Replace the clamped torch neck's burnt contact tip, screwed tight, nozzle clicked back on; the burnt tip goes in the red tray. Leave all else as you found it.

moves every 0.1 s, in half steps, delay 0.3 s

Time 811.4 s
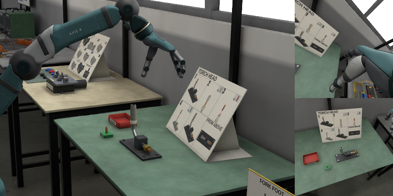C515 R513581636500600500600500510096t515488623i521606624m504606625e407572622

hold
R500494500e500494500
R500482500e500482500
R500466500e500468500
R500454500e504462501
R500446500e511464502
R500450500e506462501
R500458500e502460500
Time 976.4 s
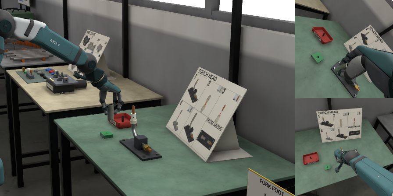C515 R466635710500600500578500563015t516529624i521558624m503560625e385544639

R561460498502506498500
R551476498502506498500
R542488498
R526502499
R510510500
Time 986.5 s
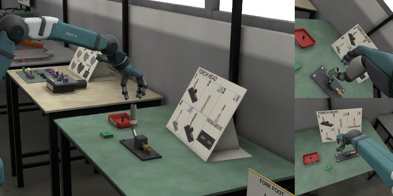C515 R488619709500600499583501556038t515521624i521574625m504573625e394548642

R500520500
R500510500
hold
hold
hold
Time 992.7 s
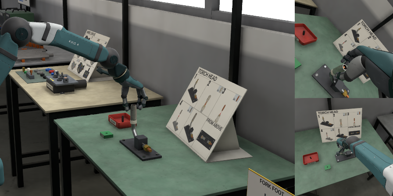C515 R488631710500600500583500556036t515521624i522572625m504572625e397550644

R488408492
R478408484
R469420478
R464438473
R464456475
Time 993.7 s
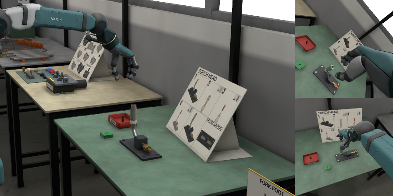C515 R478598702501600500583499556036t515521624i521572625m504572625e382542634

R500500500
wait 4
R500500502
hold
hold
hold
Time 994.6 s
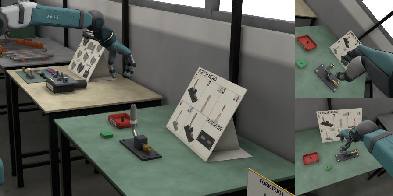C515 R476596701500600500583500556036t515521624i521572625m504572625e381541633

hold
hold
hold
hold
hold
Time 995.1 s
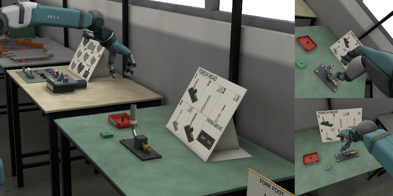C515 R476596701500600500583500556036t515521624i521572625m504572625e381541633

hold
hold
hold
hold
hold
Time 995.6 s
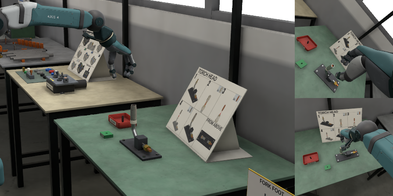C515 R476596701500600500583500556036t515521624i521572625m504572625e381541633

done
